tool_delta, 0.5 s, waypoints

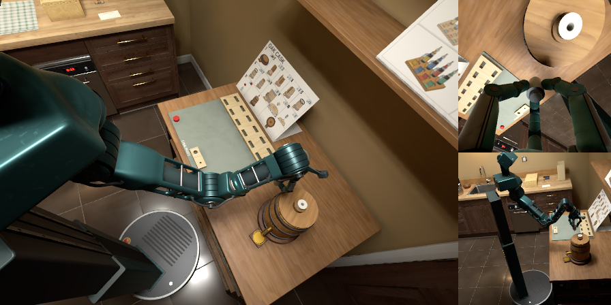R 251 661 285, 0 100 1, -76 1 -65, 23, tips 0 -19 151, 19 11 151, -16 10 151. Base. Camera 925, 10 86 49, 99 -12 0

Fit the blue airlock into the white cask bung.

R598492457499501525485t500527484i467479475m532482475 B500500500
